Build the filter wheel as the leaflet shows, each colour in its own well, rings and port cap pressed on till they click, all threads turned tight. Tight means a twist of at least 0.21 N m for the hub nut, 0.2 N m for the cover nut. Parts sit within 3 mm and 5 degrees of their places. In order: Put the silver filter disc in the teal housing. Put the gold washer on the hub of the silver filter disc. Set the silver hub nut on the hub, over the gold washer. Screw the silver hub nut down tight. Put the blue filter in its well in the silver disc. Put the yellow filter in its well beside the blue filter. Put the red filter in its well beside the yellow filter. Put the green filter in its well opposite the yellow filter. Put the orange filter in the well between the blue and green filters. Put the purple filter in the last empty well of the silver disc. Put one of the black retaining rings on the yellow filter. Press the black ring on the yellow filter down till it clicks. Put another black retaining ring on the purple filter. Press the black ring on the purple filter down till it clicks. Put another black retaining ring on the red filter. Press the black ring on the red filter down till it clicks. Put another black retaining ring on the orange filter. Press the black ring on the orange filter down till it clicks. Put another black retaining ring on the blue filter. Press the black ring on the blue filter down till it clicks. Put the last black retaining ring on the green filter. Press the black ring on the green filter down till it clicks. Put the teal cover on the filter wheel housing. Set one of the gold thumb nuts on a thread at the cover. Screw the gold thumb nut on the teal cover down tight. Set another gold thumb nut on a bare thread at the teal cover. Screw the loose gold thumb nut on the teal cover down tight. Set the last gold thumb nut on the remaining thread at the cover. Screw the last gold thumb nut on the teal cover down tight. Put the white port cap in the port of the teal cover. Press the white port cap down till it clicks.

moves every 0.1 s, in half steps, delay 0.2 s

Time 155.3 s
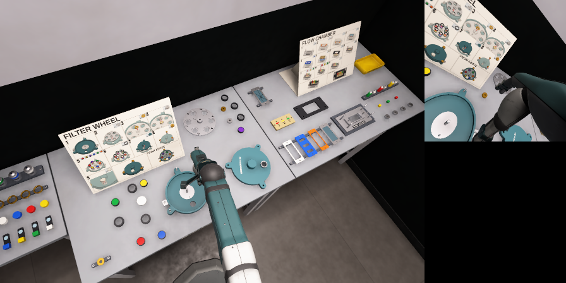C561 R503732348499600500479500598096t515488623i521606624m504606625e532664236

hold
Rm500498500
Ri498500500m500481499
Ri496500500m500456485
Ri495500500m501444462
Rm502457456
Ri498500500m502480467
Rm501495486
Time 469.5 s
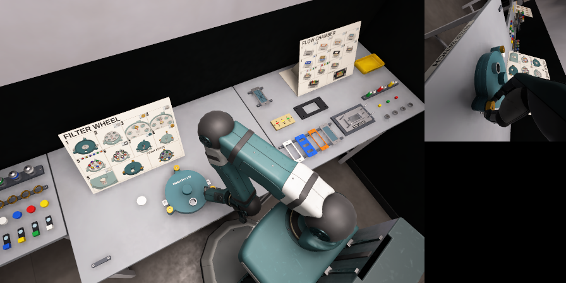C561 R521763337501582557400500502008t516530624i516563625m506544570e513642339

R498496507462540505500m500500497
R499496509464542507500
R501496508467542510500t506532486m500500497
R503498509472540510500
R505498509474538511500t510533486i505470486m500500497
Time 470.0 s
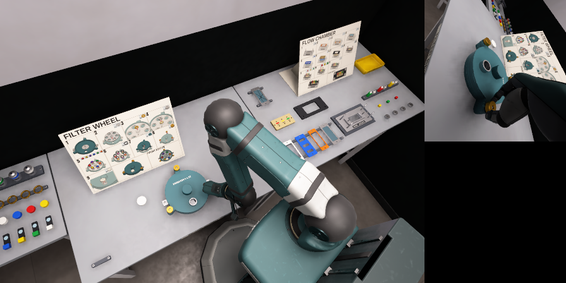C561 R521763337509596527406499535008t511530624i516561625m507544566e517630340

R505498509478536510500
R507498508481534511500
R509498507483534512500t515533486m500501499
R509498507485532512500
R509500507487528511500
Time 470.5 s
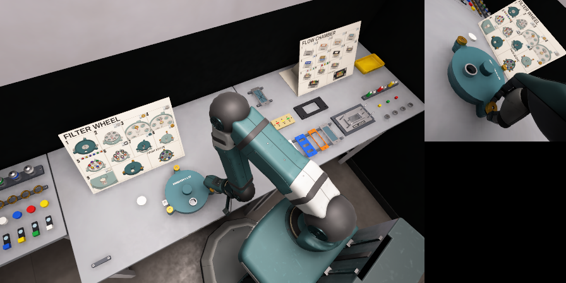C561 R521762338503600505423499564008t509530624i516561625m507544563e520628343

R508500505489526510500
R508500504489524510500
R508500504492518507500t514533486i505471486
R508500504495512504500
Rt516533485
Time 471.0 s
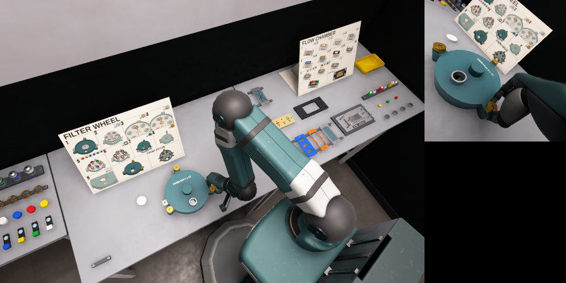C561 R521762338492600494439500579008t509530624i516562625m507545563e521629345

Rt512525491i503477491
R507500502500502500500t504509498i501492498
Rt499499500i500501500
Rt499497500i501503500
Rt500495500i500504500
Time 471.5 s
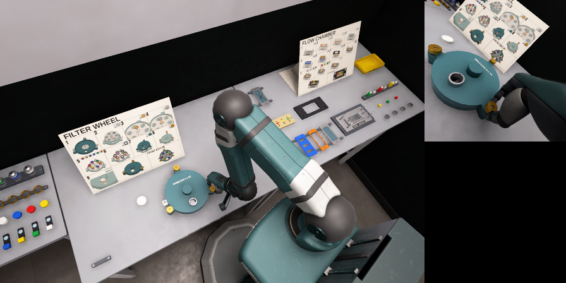C561 R521762338492599494440500580010t510529624i516563626m507545563e522629345

Rt503492500i500508500m500499505
Rt504495500i499508499m500499506
R500500500t504498500i499504499m500500506
R498500501502498499500t503500500i499500500m500500506
R497500497507482491500m500499505
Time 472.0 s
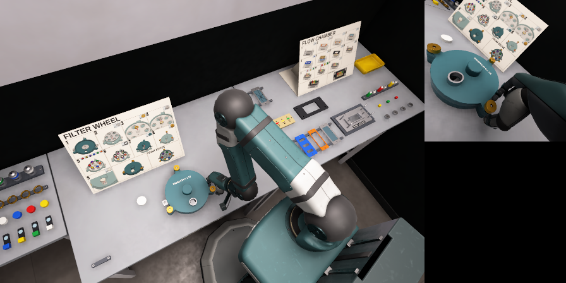C561 R522762338492599494441500580021t513522624i515572625m507544569e522629345

R496500495514468484500t502505500i500497500m500499504
R497498497510476488500t501504500i500495500
Ri500495500
Rt500503500i500496500
Ri500495500
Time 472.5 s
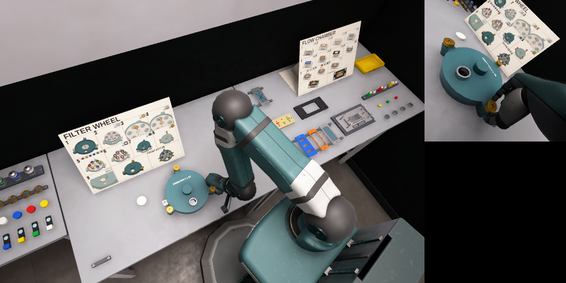C561 R521762338500600500428500570015t515526624i515568625m507543574e521628344

Rt500503500i500495500
Rt500503501i500499500
Rt500499500i500498499
Rt501511497i502486496m500500499
Rt502523492i504474491m500500497
Rt504531487i506467485
Rm500500497
